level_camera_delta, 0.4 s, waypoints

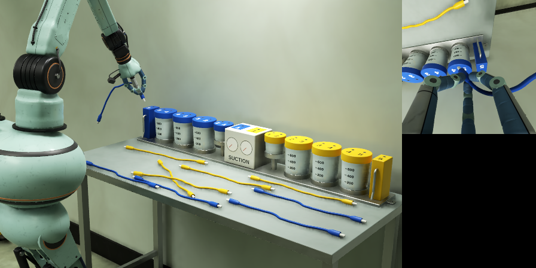R -245 444 2231, 33 87 36, -22 -30 93, 8, tips 0 -16 144, 11 2 146, -8 2 146. Base. Camera 676, 0 27 96, 100 0 0

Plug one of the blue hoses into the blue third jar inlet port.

R554506528514456533512t500519489i468486475m532484473 B500500500
